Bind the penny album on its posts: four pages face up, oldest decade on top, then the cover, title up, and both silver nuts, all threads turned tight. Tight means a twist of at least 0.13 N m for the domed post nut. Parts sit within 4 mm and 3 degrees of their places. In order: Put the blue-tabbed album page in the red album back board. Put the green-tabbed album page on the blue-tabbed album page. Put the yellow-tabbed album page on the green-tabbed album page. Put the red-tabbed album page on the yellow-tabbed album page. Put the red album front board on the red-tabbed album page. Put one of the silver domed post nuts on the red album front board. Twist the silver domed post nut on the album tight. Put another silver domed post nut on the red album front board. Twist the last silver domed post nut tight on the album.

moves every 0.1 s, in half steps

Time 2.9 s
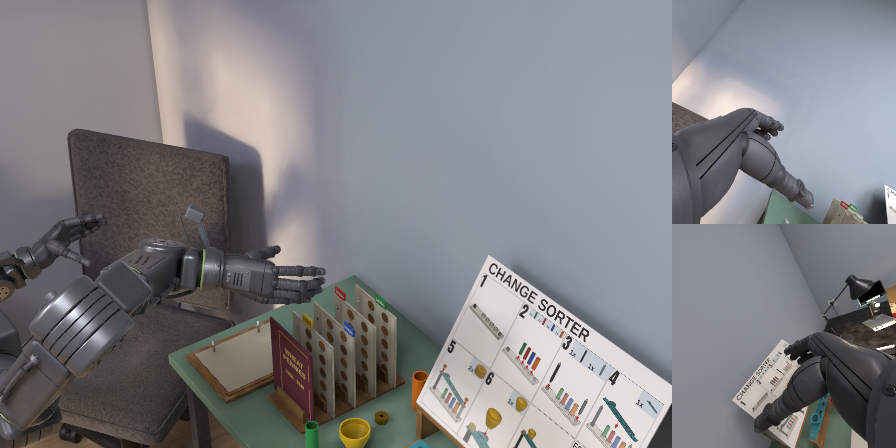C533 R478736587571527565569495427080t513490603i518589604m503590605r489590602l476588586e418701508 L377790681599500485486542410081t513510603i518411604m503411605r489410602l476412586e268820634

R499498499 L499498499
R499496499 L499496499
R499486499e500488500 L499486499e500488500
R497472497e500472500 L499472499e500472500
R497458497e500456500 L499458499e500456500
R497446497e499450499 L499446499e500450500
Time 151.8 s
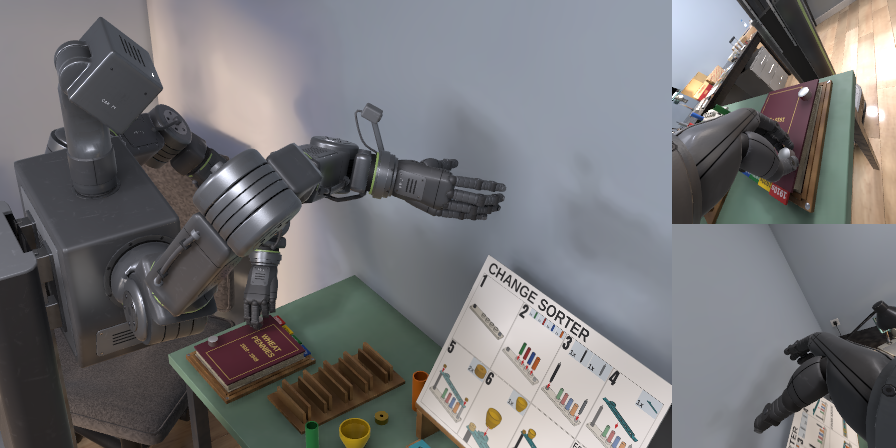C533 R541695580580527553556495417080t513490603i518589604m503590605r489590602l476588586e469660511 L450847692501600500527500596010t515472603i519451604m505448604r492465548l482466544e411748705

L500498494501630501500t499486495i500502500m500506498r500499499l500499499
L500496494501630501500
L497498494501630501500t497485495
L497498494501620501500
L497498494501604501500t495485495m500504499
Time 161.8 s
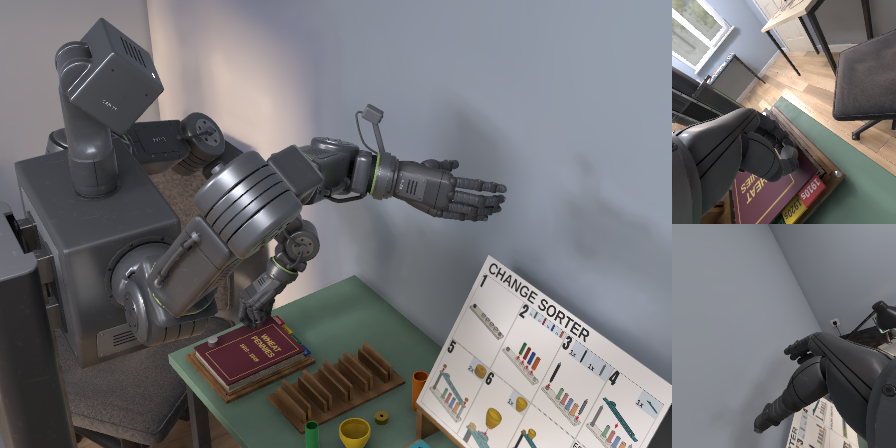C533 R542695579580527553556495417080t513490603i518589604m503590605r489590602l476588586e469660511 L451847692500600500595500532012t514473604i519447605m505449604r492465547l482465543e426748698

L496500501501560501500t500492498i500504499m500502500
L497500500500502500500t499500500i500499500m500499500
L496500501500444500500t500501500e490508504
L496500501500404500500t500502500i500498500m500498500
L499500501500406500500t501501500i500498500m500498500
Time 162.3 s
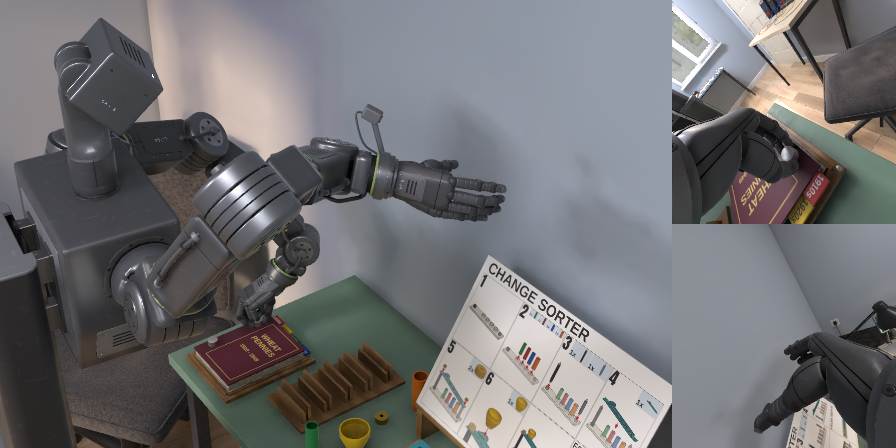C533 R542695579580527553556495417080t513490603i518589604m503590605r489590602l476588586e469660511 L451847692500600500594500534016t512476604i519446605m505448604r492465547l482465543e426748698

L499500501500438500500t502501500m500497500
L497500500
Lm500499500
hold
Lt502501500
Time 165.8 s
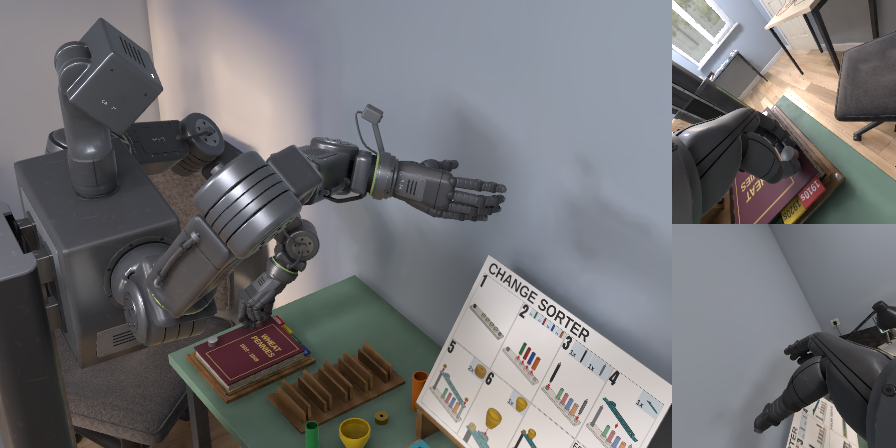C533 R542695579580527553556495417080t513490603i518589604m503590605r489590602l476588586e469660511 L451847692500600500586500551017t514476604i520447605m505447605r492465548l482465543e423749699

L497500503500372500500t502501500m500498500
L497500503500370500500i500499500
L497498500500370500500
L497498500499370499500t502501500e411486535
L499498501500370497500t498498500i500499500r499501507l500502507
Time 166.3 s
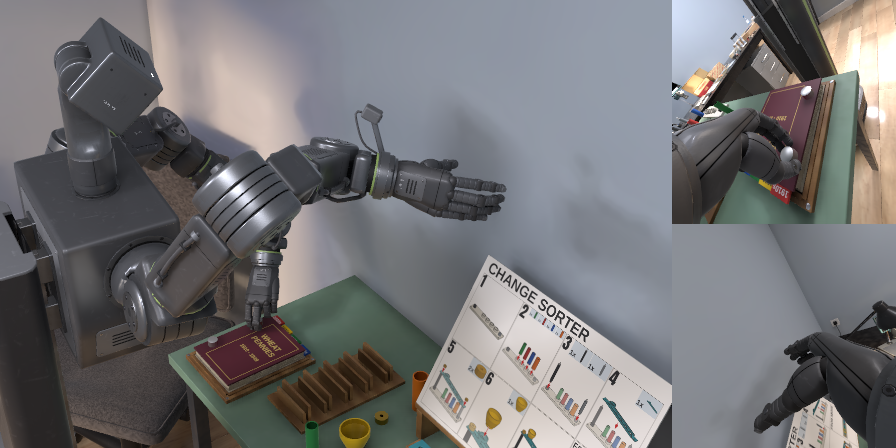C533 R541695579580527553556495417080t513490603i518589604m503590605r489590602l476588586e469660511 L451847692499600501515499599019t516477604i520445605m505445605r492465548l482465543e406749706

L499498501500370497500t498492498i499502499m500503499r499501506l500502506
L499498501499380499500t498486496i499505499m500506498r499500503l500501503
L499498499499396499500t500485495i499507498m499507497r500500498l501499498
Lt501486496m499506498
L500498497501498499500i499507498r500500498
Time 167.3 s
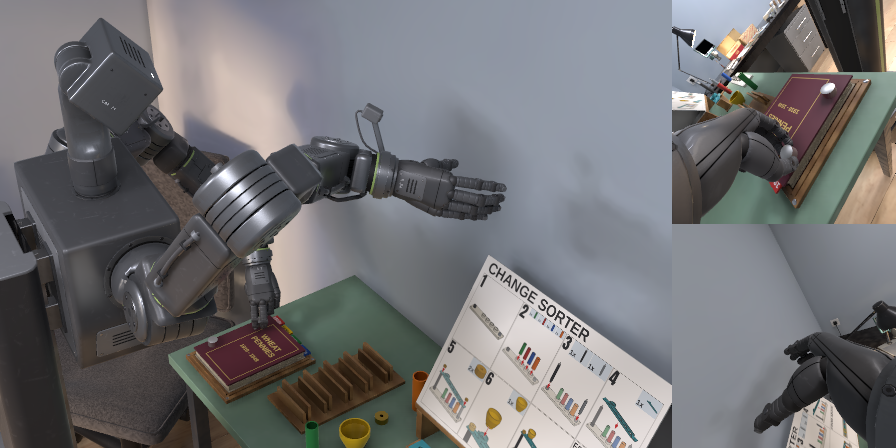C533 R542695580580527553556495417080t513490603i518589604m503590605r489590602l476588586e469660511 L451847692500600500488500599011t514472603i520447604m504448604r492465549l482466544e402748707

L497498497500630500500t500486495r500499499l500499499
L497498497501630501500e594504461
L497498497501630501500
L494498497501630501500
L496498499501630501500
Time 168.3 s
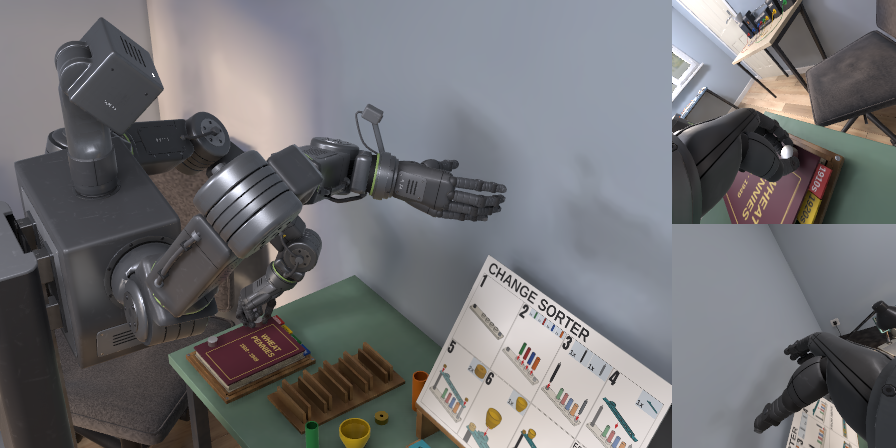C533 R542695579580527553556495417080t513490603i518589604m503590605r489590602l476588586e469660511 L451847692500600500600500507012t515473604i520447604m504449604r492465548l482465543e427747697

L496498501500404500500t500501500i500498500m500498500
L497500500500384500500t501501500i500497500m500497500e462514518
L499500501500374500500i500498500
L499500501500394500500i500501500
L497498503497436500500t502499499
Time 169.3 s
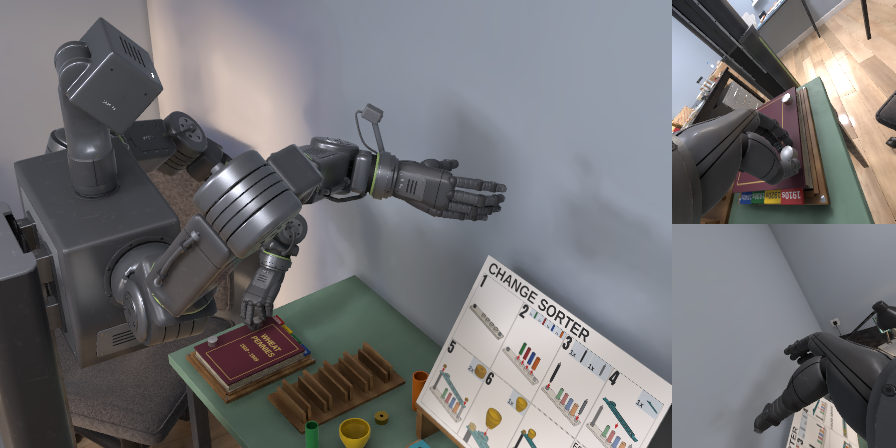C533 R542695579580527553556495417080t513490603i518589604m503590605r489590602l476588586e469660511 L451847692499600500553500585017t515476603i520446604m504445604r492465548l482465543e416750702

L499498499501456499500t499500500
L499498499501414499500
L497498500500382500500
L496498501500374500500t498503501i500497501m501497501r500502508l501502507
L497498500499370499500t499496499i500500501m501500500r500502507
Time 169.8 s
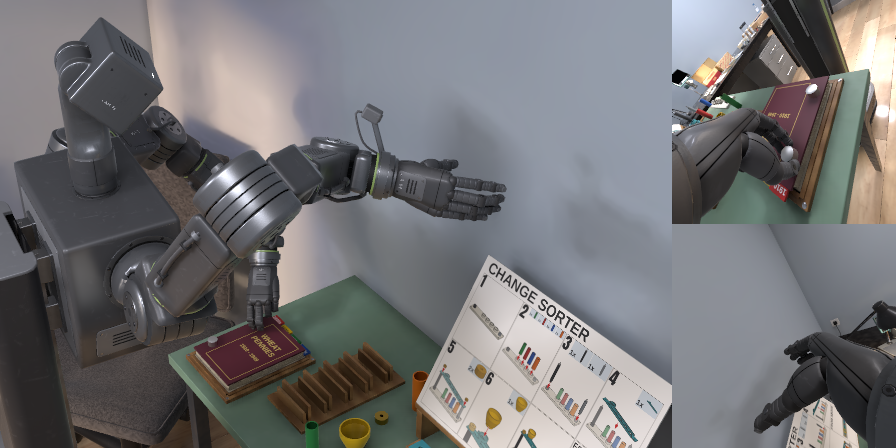C533 R542695579580527553556495417080t513490603i518589604m503590605r489590602l476588586e469660511 L451847692499600501505499600018t514476603i520446604m504445604r492465548l482465543e404749707

L497498500499372499500t500489497i499503499m501504499r500501504l500501504
L500498500499388499500t501483495i499506498m500508497r500500498l500500498
L499498499500414500500i499506498m500507498l500500498
L499498499501468499500i499506498l501500498
L499498499501526499500i499507498r500500498l501499498e518500499
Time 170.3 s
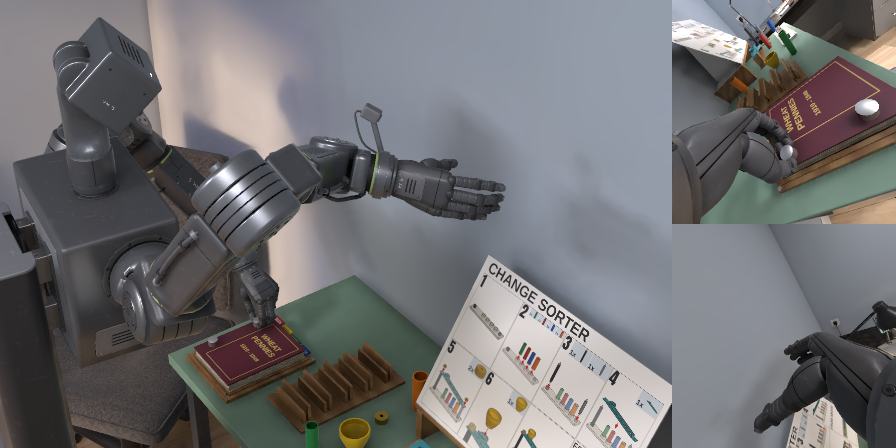C533 R541695580580527553556495417080t513490603i518589604m503590605r489590602l476588586e469660511 L450847692499600500430499571013t512472603i520447604m505447604r492467552l482467547e390746710

L500498497499578499500t502493498i499505499m500503499r500500498
L500498497500610500500r500500498l500500498
L500498497500624500500t501491498r500500498l500500498
L497498497500628500500t501489497i500506498m500503499r500499498
L497498497501628501500t501487496i500507498m500504499
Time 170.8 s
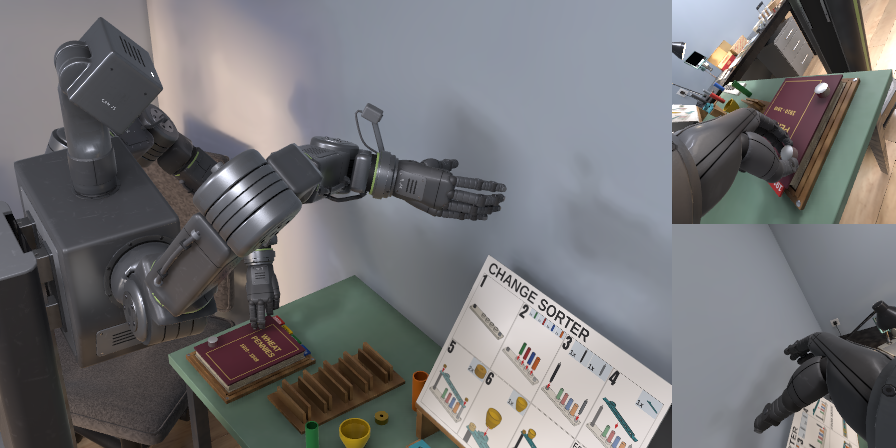C533 R542695580580527553556495417080t513490603i518589604m503590605r489590602l476588586e469660511 L451847692501600500498500600013t513473603i519447605m505448604r492466549l482466544e404749707

L497498497501628501500t501486496l500499499
L497498497501630501500t501485495i499508498m500506498r499499499
L497500497501630501500
L496500499501630501500e574492466
L496500499501626501500
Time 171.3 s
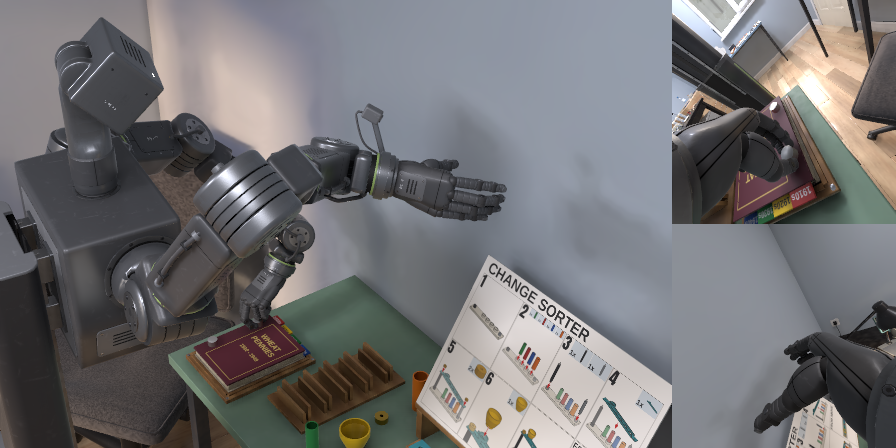C533 R542695579580527553556495417080t513490603i518589604m503590605r489590602l476588586e469660511 L451847692501600500582499557012t514473604i520448605m505449604r491465547l482465543e421749700

L496500499501612501500
L497500500501586501500t500488496i499506498m500503499r500499500
L497500500501532501500t500496499i500502500m500501500
L497500500501474501500t500501500i500499500m500499500r500501500
L497500500500422500500t500501500i500499500m500499500r500501500
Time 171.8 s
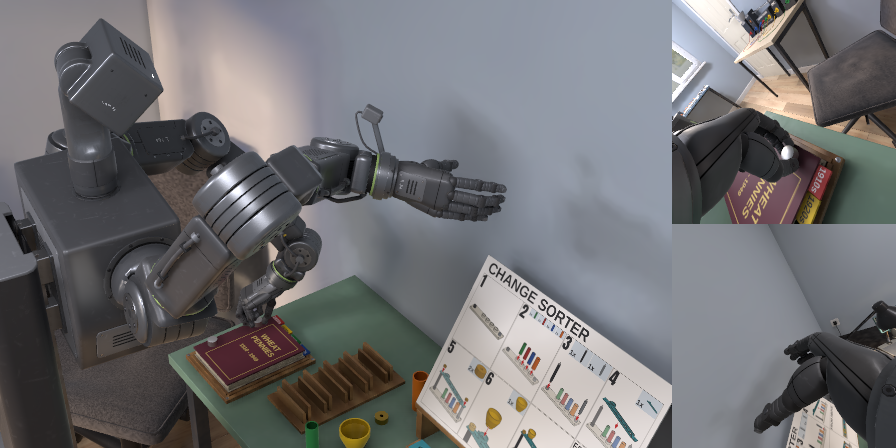C533 R542695579580527553556495417080t513490603i518589604m503590605r489590602l476588586e469660511 L451847692500600500599500513014t514474604i520447605m506448604r491465547l482465543e427747697

L497500500500392500500t500502500i500498500m500498500
L497500500500376500500t500502500i500497500m500497500
L496500501500372500500i500498500
L496500501499370499500t501501500
L497500503499370499500e423494534
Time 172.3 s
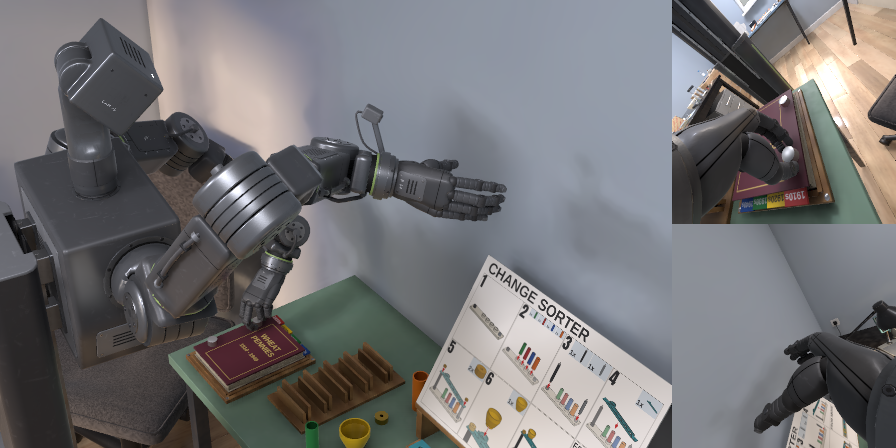C533 R542695579580527553556495417080t513490603i518589604m503590605r489590602l476588586e469660511 L451847692499600501552500586020t512477604i520444605m506445604r491466547l482465543e415750702

L499498501499370499500t502500500
L499498501500370500500t501501501i500499501m500498501r500501508l500502507
L499498501500370500500t500495499i499502500m500501500
L500498500500374497500t500488497i499505499m499505499r500500504l500501504
L497500500500388497500t501482494i499508497m499509497r500499498l500499498
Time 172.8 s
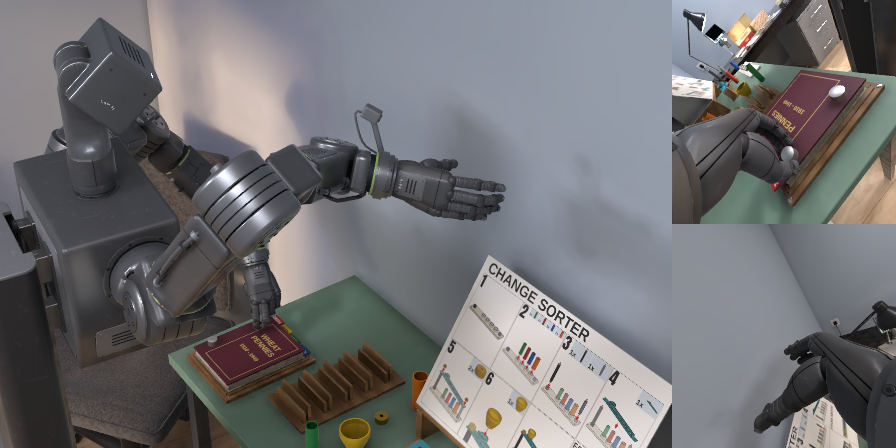C533 R541695579580527553556495417080t513490603i518589604m503590605r489590602l476588586e469660511 L451847692499600501458499591016t513475604i520446605m505445604r492467554l482467549e396747709

L499498499500412497500i499507498r500500497l501499498
L499498499499468499500t502485495r500500498l501499498
L500498497500526500500i499506498r500500498l501499498
L500498497500580500500t503492498i499504499m501502499r500500498
L500498497500608500500r500500498l500500498
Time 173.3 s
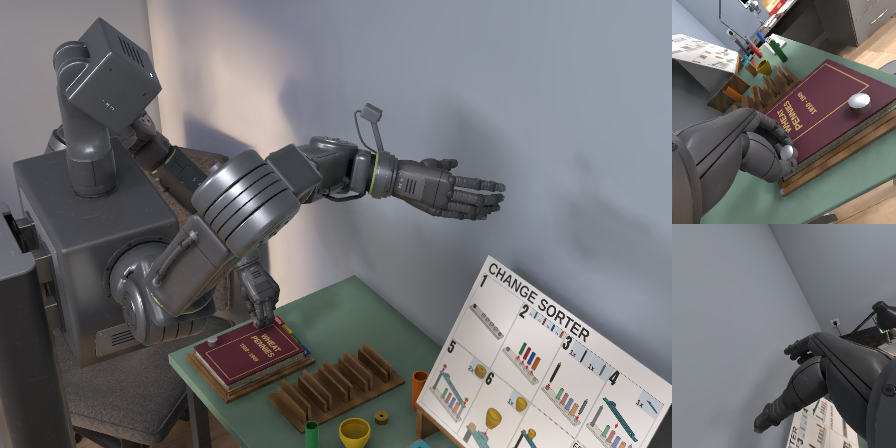C533 R541695580580527553556495417080t513490603i518589604m503590605r489590602l476588586e469660511 L451847692500600500445500583012t512472603i520447604m505448604r492466550l482466545e393747709

L499498496500624500500t502490497i499505499m500503499r500499498l500500498
L499498496500628500500t501487496i499506498m500504499
L497498497500630500500t501485495i499507498m500505498r500499498
L497498497501630501500l500499499
L497498497501630501500t501485495i499508498m500506498r500499499e592502462
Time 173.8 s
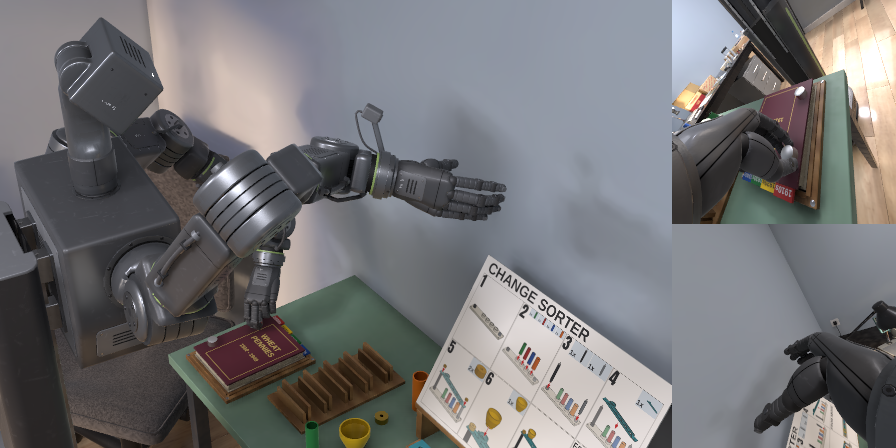C533 R542695579580527553556495417080t513490603i518589604m503590605r489590602l476588586e469660511 L451847692501600500536500593012t513472604i520448604m505448604r492465548l482465543e411750704

L497498497501630501500
L496498499501630501500
L496500499501628501500
L496500499501612501500
L497500500501586501500t500488496i499505498m500503498
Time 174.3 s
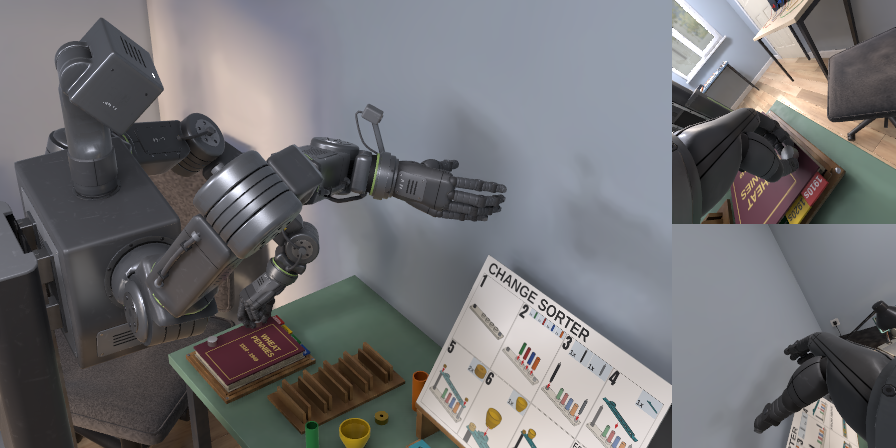C533 R542695579580527553556495417080t513490603i518589604m503590605r489590602l476588586e469660511 L451847692500600500597500524012t514473604i520448605m505449604r492464547l482465543e425748698

L497500500501530501500t500496499i500502500m500501500
L497500500500472500500t500501500i500499500m500499500
L497500500500420500500i500499500m500498500
L497500500500388500500i499500500m500499500
L497500500500372500500t501500500i499500500e450512524
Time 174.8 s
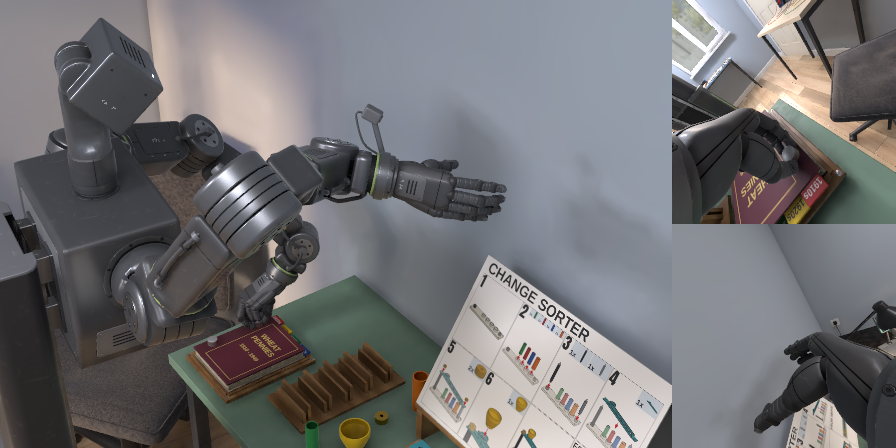C533 R542695579580527553556495417080t513490603i518589604m503590605r489590602l476588586e469660511 L451847692500600501590500544016t512475604i520446605m505447604r492464547l482465543e423749699

L497500503500370500500t501501500i500502500m501501501r500502508l500502507
L497500503499384499500t501497500i500501500m501500500
L497498503499410499500t503490498i500504499m500503499r500501505l500502505
L499498501499468499500t503483495i499506498m499505497r500499499l500500499
L499500499500528500500t503483494i499508497m499506497r500500497l501500498
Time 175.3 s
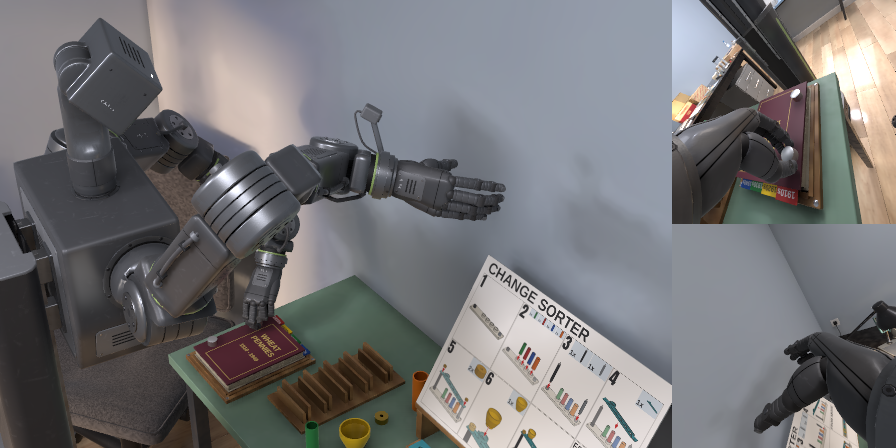C533 R541695580580527553556495417080t513490603i518589604m503590605r489590602l476588586e469660511 L451847692500600500535500594013t511473604i520448605m505448604r492466554l482467548e412750704

L497500497500580500500i499509497m500507497
L499500496500612500500r500500498l501499498
L497498497500628500500t501485495m500506498r500500498
L497498497500630500500t499484495i498507498r500500498l500500498e564486471
L497498500500616500500r500500498l500500498
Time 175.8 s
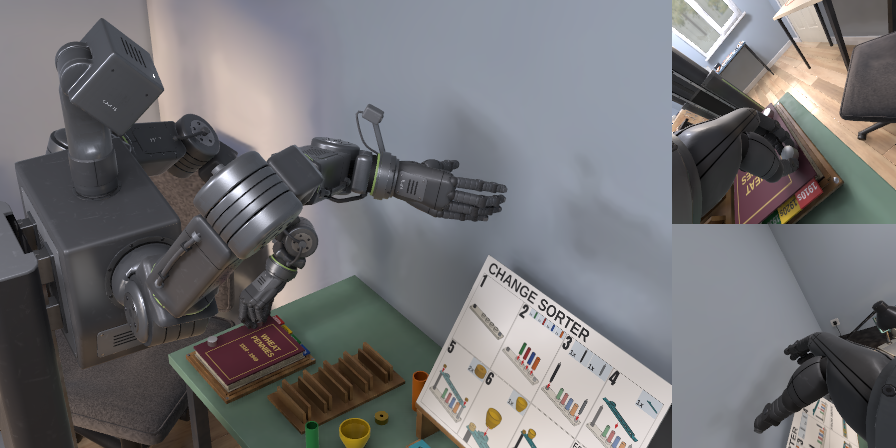C533 R542695579580527553556495417080t513490603i518589604m503590605r489590602l476588586e469660511 L451847692500600500591500542011t514473604i520449605m505450604r492466550l482466545e423749699

L497500500501594501500t499488496i499506498m500504498
Lt500496499i500502499m500501499r500499500l500499500
L499500499500518500500t501501500i501500500m500499500r500500501l500500501
L497500500500498500500t500502500i500499500
Lt500502500i500498500m500498500
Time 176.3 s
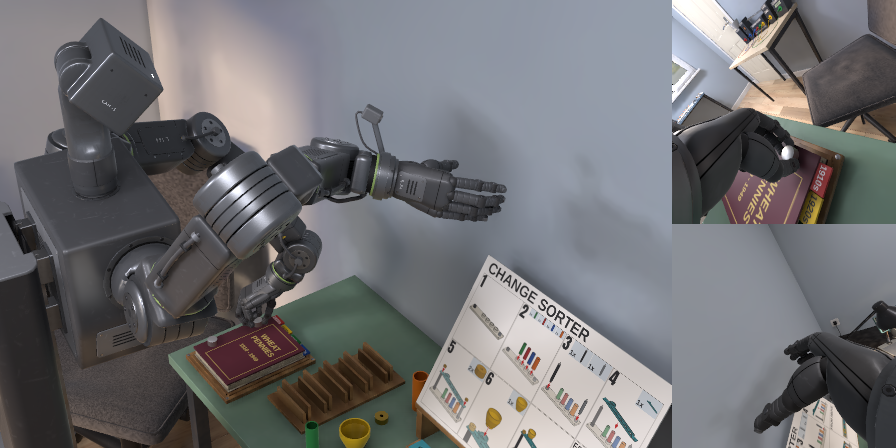C533 R542695579580527553556495417080t513490603i518589604m503590605r489590602l476588586e469660511 L451847692500600500600500503014t514474604i521447605m504448604r492466550l482466545e428747697

Lt500503500i500498500m500497500
Li500497500
Lt500503500i500498500
L499500499500494500500t500503500m500499500
L499500499500464500500
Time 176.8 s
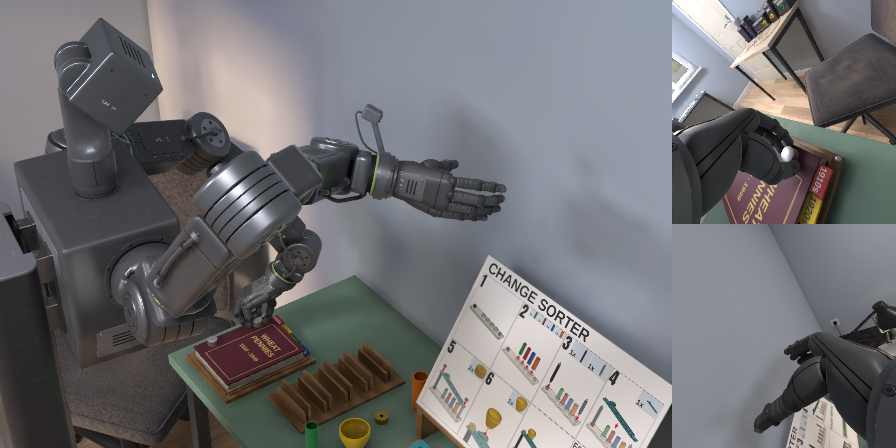C533 R542695579580527553556495417080t513490603i518589604m503590605r489590602l476588586e469660511 L451847692500600500600500505019t514477604i521445605m504445604r492466550l482466545e428747697

L499498499500432500500t500503500
L497498500500408500500
L499500501500398500500t500501500m500499500r500500501l500500501
L499500501500396500500i500499500m501498500r500500503l500500502
L497498500500396500500t499500501i500498501m501498501r500500503l500500502
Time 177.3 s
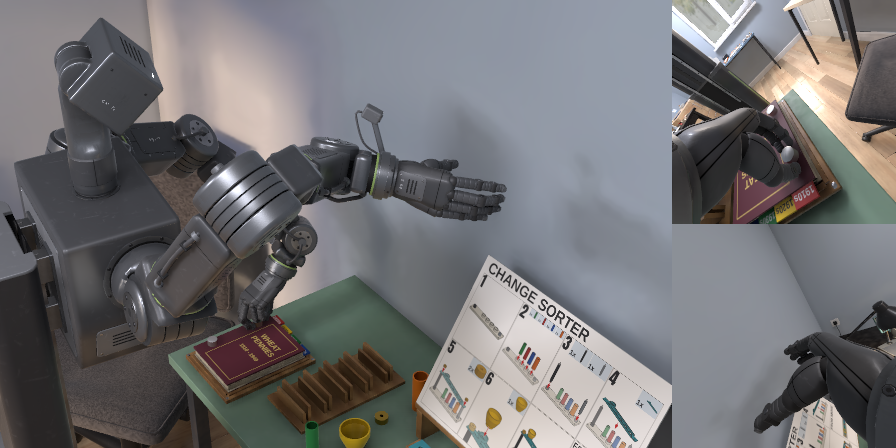C533 R542695579580527553556495417080t513490603i518589604m503590605r489590602l476588586e469660511 L451847692499600501577500564022t513479604i521444605m505444604r492466551l482466546e421750700

L497498500500396497500
L497498500500396497500r500500502l500500501
L499500501499396499500i499499500l500500501
L499500499499398499500l501501502e432490525
L499500499500398500500
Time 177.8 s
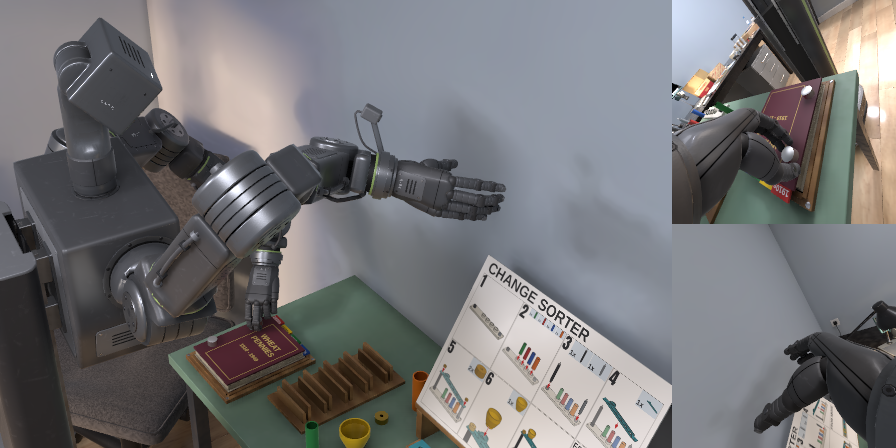C533 R541695579580527553556495417080t513490603i518589604m503590605r489590602l476588586e469660511 L451847692499600500508500600024t513479605i520443605m505443605r492466554l482466548e406750706

L499500499500400500500t500497500i500502500m500502500r500500502l500501502
L497498500500416500500t500492498i500503499m500503499r499500501l500500501
L497498500500438497500t501485496i499507498m500506498r499500498l500499499
Lt502478492i499511497m499510496l501500498
L497500497500494497500t503476490i498512496m499511495l501500498
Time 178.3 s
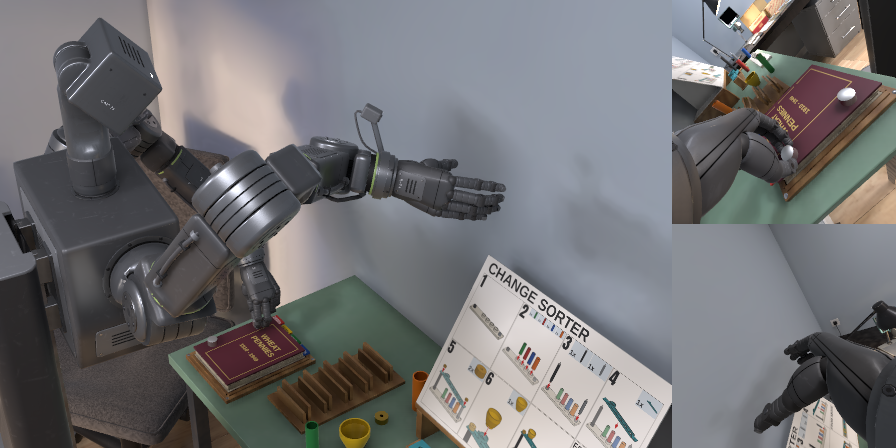C533 R541695580580527553556495417080t513490603i518589604m503590605r489590602l476588586e469660511 L450847692499600500452500588013t512473603i520447604m505447604r491466553l482467549e394747709

L499498496500518500500m499510496r500500498l500500498
L500498497500532500500t504477490i498511496m500510496r500500498l500500498
L500498497500540500500i499512496r500500498
L500498497500542500500t504477490r500500498l500500498
L499498496500542500500r500500498
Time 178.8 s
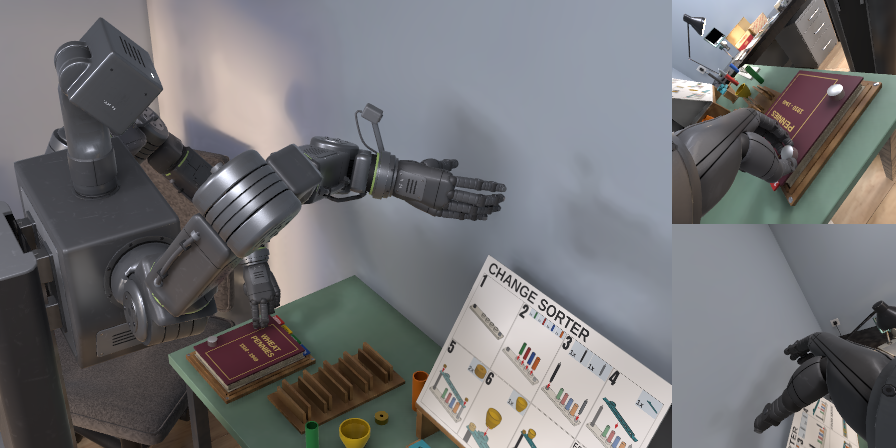C533 R542695580580527553556495417080t513490603i518589604m503590605r489590602l476588586e469660511 L451847692500600500471500596011t512472603i520448604m505448604r491466551l482467546e398748708

L497498497500542500500
L497498497500544500500i498511496r500499498l501499498
L497498497501544501500
L497498497501542501500
L497498497501542499500
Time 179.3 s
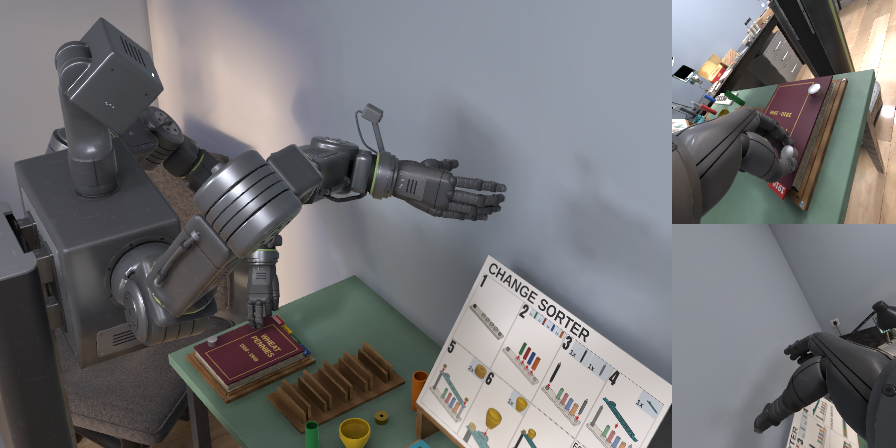C533 R542695579580527553556495417080t513490603i518589604m503590605r489590602l476588586e469660511 L451847692499600500504500600011t512472603i520448604m505449604r492466548l482466543e405750706

L497498497501542499500r500499499l499499499
L497498497500544500500
L499498499501544501500
L499498499501542501500
L497498497500542500500
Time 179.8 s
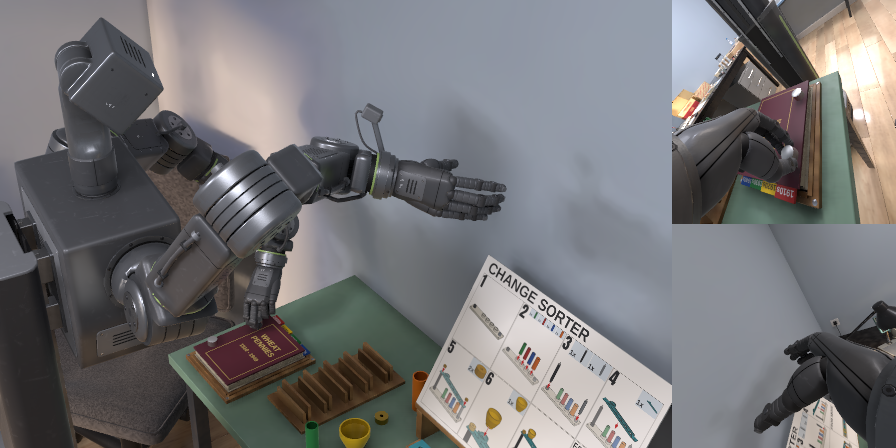C533 R542695579580527553556495417080t513490603i518589604m503590605r489590602l476588586e469660511 L451847692500600500533500594011t513472603i520448604m505449604r492465547l481465543e412750704

L497498497500540500500
L496498499500528500500
L497498500
Lm500507497r500499499
hold
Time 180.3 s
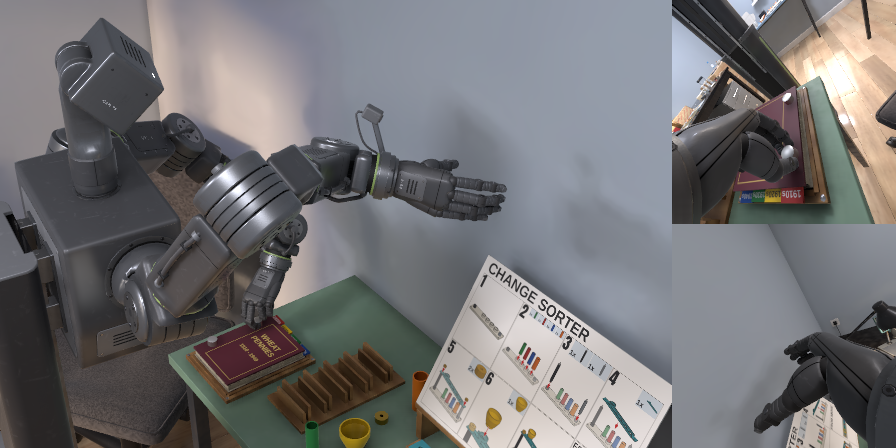C533 R542695579580527553556495417080t513490603i518589604m503590605r489590602l476588586e469660511 L451847692500600500553500585011t514472603i520448604m505449604r492465547l481465543e415751702

hold
L496498499500516500500
L496498499500532500500
L496498499500542500500
L497498500501544499500e528494489
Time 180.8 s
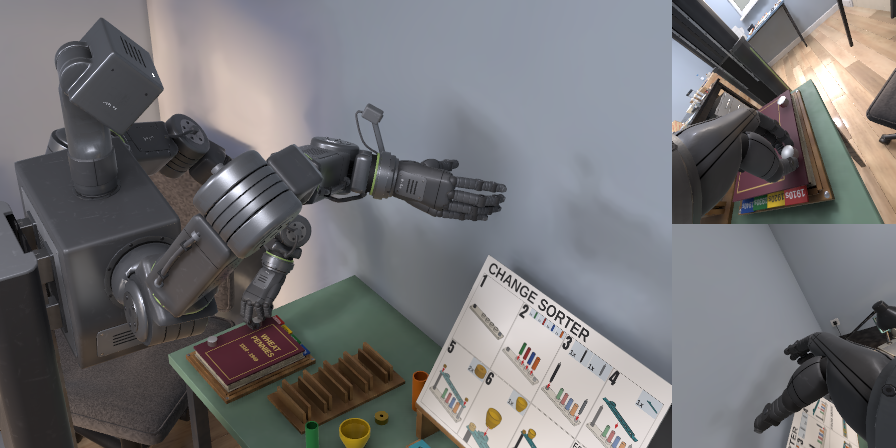C533 R542695579580527553556495417080t513490603i518589604m503590605r489590602l476588586e469660511 L451847692500600500565501576012t514472603i520448604m505449604r492464547l481465542e417751701

L497498500501544499500t501476489
L497498500501546499500
L497498500500546500500
L497498500501546501500
L497498500501546501500
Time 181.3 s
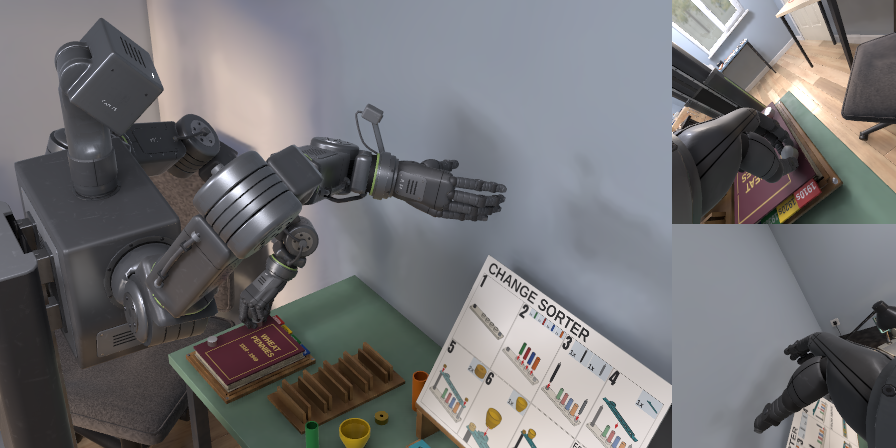C533 R542695579580527553556495417080t513490603i518589604m503590605r489590602l476588586e469660511 L451847692500600500587500550011t513472603i520447604m505449604r492464547l481465542e423750699

L497498500500542500500
L497498500500530500500
hold
Lt499477490i498512496
hold
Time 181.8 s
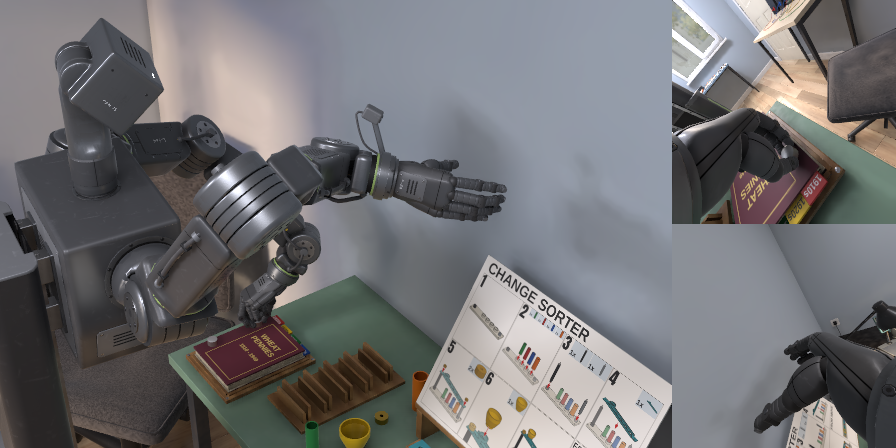C533 R542695579580527553556495417080t513490603i518589604m503590605r489590602l476588586e469660511 L451847692499600500595501531011t515472603i520447605m505449604r492464547l481465542e425749698

hold
L497498500501514499500
L497498500501530499500
L497498500500542500500
L497498500500542500500
L497498500500528500500
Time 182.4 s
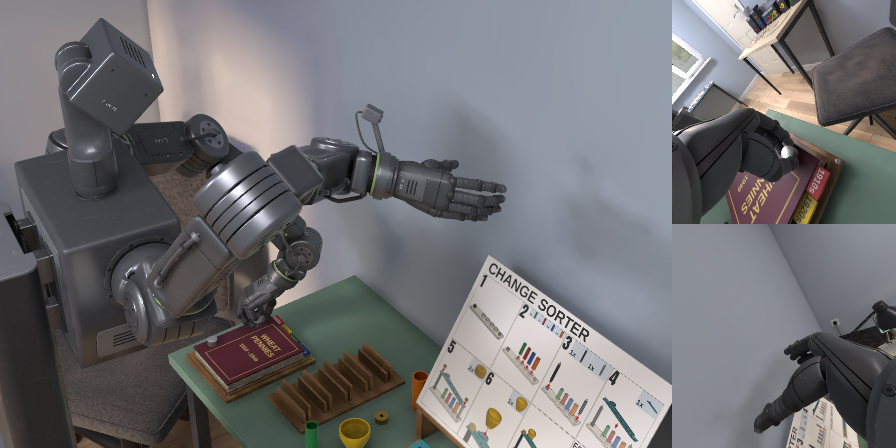C533 R542695579580527553556495417080t513490603i518589604m503590605r489590602l476588586e469660511 L451847692499600500599501510011t515472603i520448605m505449604r492464547l481465542e427748697

Lt497477490m500508496
L497498500500504497500
hold
hold
L497498500500500500500
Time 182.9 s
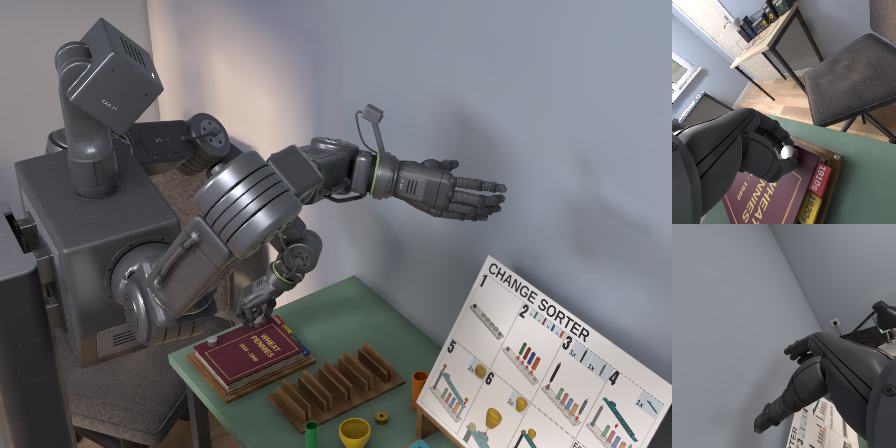C533 R542695579580527553556495417080t513490603i518589604m503590605r489590602l476588586e469660511 L451847692500600500600500504011t513472603i520448604m505449604r492464547l481465542e427748697

hold
hold
L497498500501476499500t499483493i498509497m500506497
L497498500501448499500t500494498i499503499m500502499
L497498500501418499500t500501500i500499500m500499500
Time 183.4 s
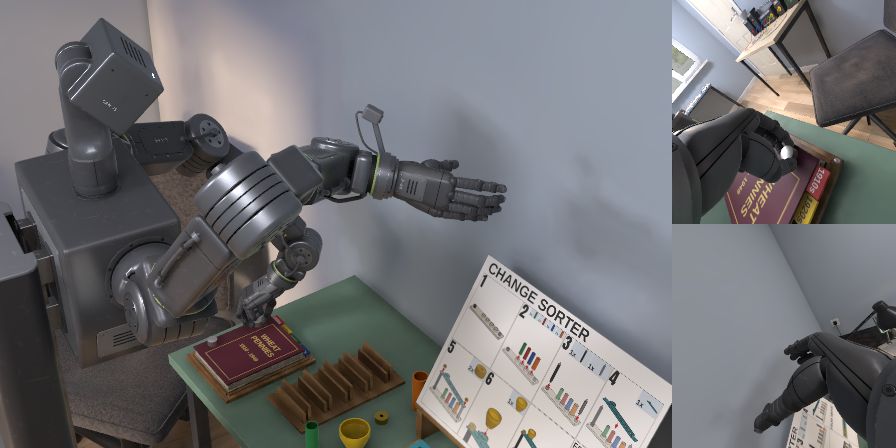C533 R542695579580527553556495417080t513490603i518589604m503590605r489590602l476588586e469660511 L451847692499600501599500516012t512472603i520448605m505448604r492464547l481465542e426748697

L499498499499398499500t501501500i500499500m500499500
L499498499499388499500t501501500i500498500m500498500
L499500501500384500500t501501500i500497500m500498500e452506522
L499500501500382500500t501502500i500497500m500497500
L499498501500382500500t501502500m500498500
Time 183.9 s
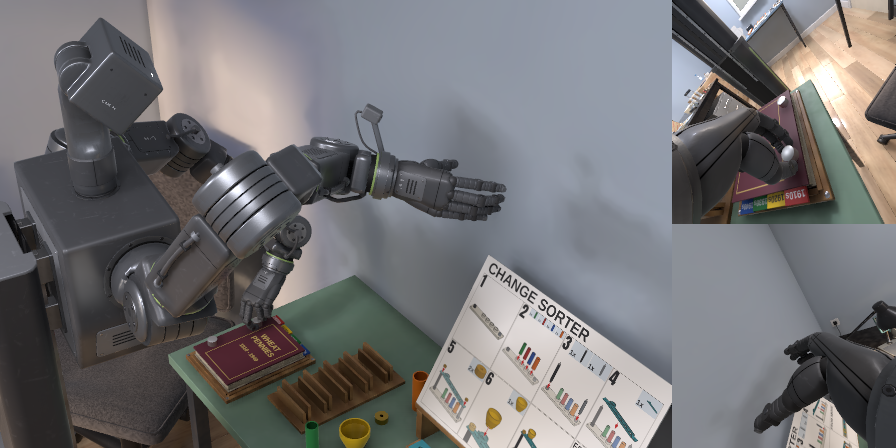C533 R542695579580527553556495417080t513490603i518589604m503590605r489590602l476588586e469660511 L451847692499600501555500583018t511475604i520444605m505445604r492464547l481465542e416750702

L500498500499382499500i500499500
L497498500499386499500t501500501i500501501m501501501r500502509l501502508
L497498500500406497500t501495499i499501500m500501500l501502507
L494498500501432499500t502485496i499506499m500506498r500501505l501501505
Lt503475490i498512496m499511495r500499498l500500498
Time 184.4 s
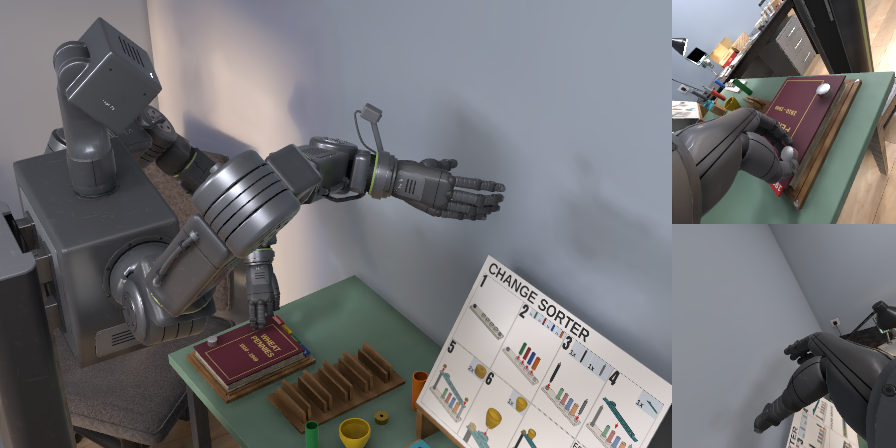C533 R541695579580527553556495417080t513490603i518589604m503590605r489590602l476588586e469660511 L450847692500600501482499598016t513474603i520445605m505446604r492466554l482467549e400749708

L497498497499492499500t503475490i498512496m500511496r500500498l501500498
L499498496499516499500r500500498l501500498
L499498496500532500500m500510496r500500498l501499498
L499498496500540500500l500500498
L497498497500542500500r500500498l500500498
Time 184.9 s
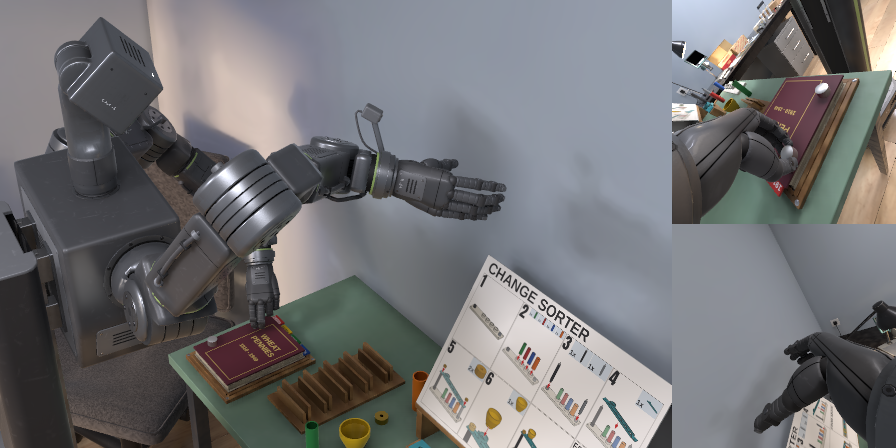C533 R542695580580527553556495417080t513490603i518589604m503590605r489590602l476588586e469660511 L451847692500600500488500599012t513472603i519447604m505448604r492465551l483466546e402749707

L497498497500544500500r500500498l500500498
L497498497500544500500
L497498497501544501500
L497498497501542501500t499477489m500508496r500499498l500499499
L496498499501542501500
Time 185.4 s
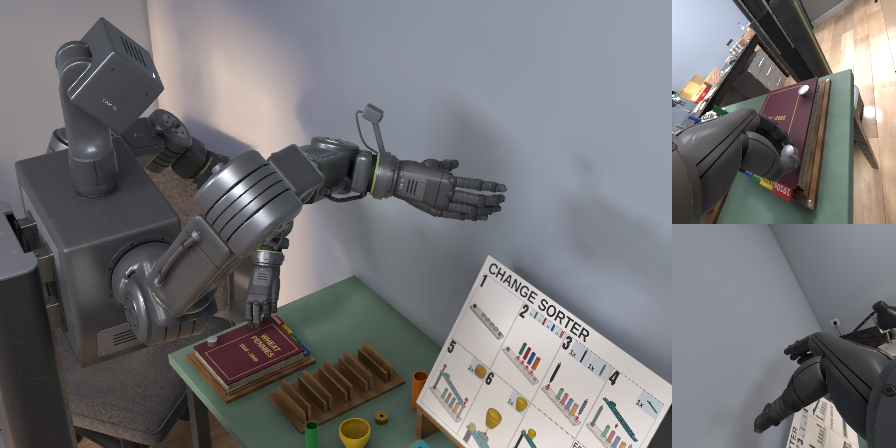C533 R542695579580527553556495417080t513490603i518589604m503590605r489590602l476588586e469660511 L451847692500600500523500597011t517471603i519447604m504449604r492465548l482466543e409750705

L494498497500544500500t496477490
L494498497500544500500
L496498499500542500500
L496498499500530500500
Lt494477490m501507497r499499500
